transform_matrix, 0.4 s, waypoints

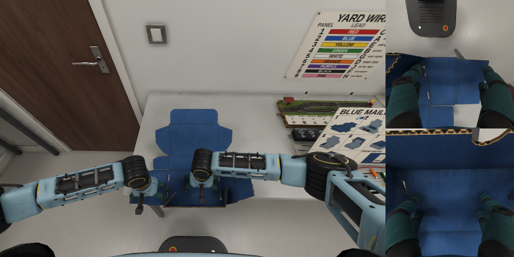R 346 -26 815, 0 0 -100, -1 100 0, 105, tips 19 -61 131, 19 61 131, -19 61 131, -19 -61 131. L 307 166 837, 0 0 -100, -1 100 0, 109, tips 18 66 131, 19 -60 133, -19 -66 131, -19 67 131. Base. Head 1 53. Camera 125 3 1504, 60 1 -80, 2 -100 0
right matrix: -1.000 -0.008 0.000 0.346 -0.008 1.000 -0.001 -0.026 0.000 -0.001 -1.000 0.815; gripper: 0.105; thumb: 0.019 -0.061 0.131; index: 0.019 0.061 0.131; middle: -0.019 0.061 0.131; ring: -0.019 -0.061 0.131
left matrix: -1.000 -0.011 -0.002 0.307 -0.011 1.000 -0.002 0.166 0.002 -0.002 -1.000 0.837; gripper: 0.109; thumb: 0.018 0.066 0.131; index: 0.019 -0.060 0.133; middle: -0.019 -0.066 0.131; ring: -0.019 0.067 0.131
base: 0.000 0.000 0.000
head: 0.015 0.930

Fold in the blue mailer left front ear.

right matrix: -1.000 -0.007 -0.002 0.347 -0.007 1.000 0.003 -0.027 0.002 0.003 -1.000 0.808; gripper: 0.090; thumb: 0.019 -0.058 0.132; index: 0.019 0.059 0.132; ring: -0.019 -0.057 0.132
left matrix: -1.000 -0.013 0.003 0.316 -0.013 1.000 -0.004 0.182 -0.003 -0.004 -1.000 0.834; gripper: 0.111; index: 0.019 -0.068 0.130; middle: -0.019 -0.065 0.131; ring: -0.019 0.066 0.131
